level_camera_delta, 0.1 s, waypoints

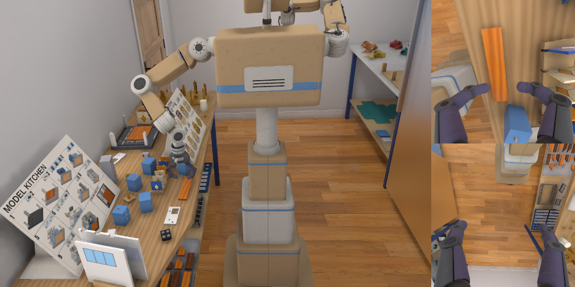R 340 560 1834, 0 100 0, -100 0 8, 126, tips 0 -74 146, 0 74 147. L -214 909 1317, 0 100 0, -98 0 18, 44, tips 0 30 130, 0 -30 131. Base. Camera 959, -3 49 87, 100 7 0

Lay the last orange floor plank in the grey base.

R500500501500500500500 L510515488500495500499t500500500i500501500 B500500500
